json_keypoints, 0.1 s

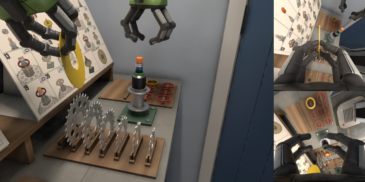R 516 -158 175, 0 1 -100, -94 34 0, 38, tips 18 -27 131, 18 26 131, -18 27 131, -18 -27 131. L 624 84 217, -2 -66 -75, -95 -22 22, 0, tips 18 5 146, 18 -6 145, -18 -6 145, -18 6 145. Base. Camera 397 434 300, 22 -89 -41, -97 -24 2
{"right": {"points": [516.0, -158.5, 294.6, 543.2, -167.6, 174.6, 489.2, -148.0, 174.6], "thumb": [18.3, -27.2, 131.4], "index": [18.4, 26.3, 131.2], "middle": [-18.4, 27.0, 130.9], "ring": [-18.4, -26.8, 130.8]}, "left": {"points": [626.1, 163.1, 306.6, 614.4, 81.5, 218.9, 633.4, 85.9, 214.6], "thumb": [18.4, 5.3, 145.6], "index": [18.4, -6.4, 145.5], "middle": [-18.4, -6.1, 145.3], "ring": [-18.4, 5.6, 145.2]}, "base": [0.0, 0.0, 0.000]}

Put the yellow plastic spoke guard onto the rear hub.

{"right": {"points": [515.1, -181.5, 296.0, 543.4, -181.5, 175.9, 486.6, -180.1, 176.0], "thumb": [18.3, -26.6, 131.1], "index": [18.4, 26.5, 131.1], "middle": [-18.4, 25.8, 130.9], "ring": [-18.4, -25.7, 130.8]}, "left": {"points": [611.9, 167.7, 300.0, 603.0, 73.9, 225.0, 620.1, 80.6, 217.2], "thumb": [18.4, -15.3, 133.5], "index": [18.4, 22.5, 127.3], "middle": [-18.4, 22.6, 127.3], "ring": [-18.4, -21.5, 129.1]}, "base": [0.0, -0.2, -0.001]}
